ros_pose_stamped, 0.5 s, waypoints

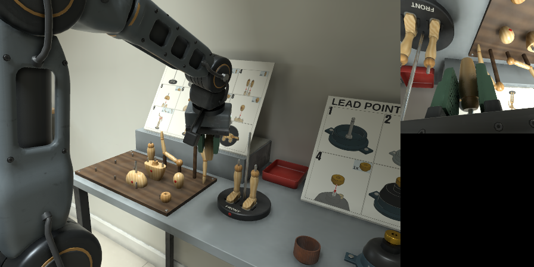R 460 61 158, 29 18 -94, -53 85 0, 24. Base. Camera -28 -338 387, 72 63 -31, 67 -75 3
pose: {position: {x: 0.4600, y: 0.0607, z: 0.1579}, orientation: {x: -0.271, y: 0.946, z: 0.049, w: 0.169}}
gripper: {position: 0.0243}
base: {forward: 0.0000, left: 0.0000, turn_left: 0.000}

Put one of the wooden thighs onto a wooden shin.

pose: {position: {x: 0.5126, y: -0.0352, z: 0.1634}, orientation: {x: -0.406, y: 0.897, z: 0.072, w: 0.159}}
gripper: {position: 0.0000}
base: {forward: 0.0002, left: 0.0000, turn_left: 0.001}
